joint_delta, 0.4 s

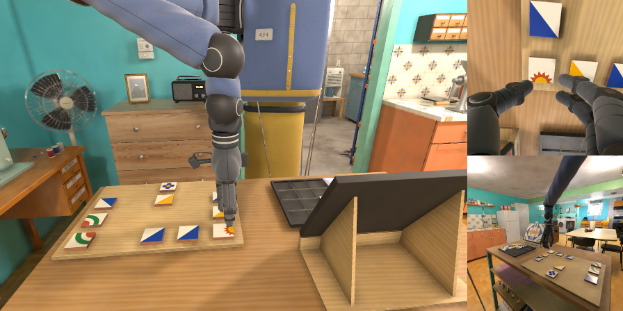R joints 96 28 -118 105 -64 -1 -29, 715 -103 924, 0 1 -100, -97 -25 0, 37, tips 0 -31 177, 15 29 178, -15 29 178. Torso joints 825. Camera 1231 0 1296, -91 -15 -39, -16 99 -2

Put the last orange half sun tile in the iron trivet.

R496508496490504496483499t500501500i500499500m500499500
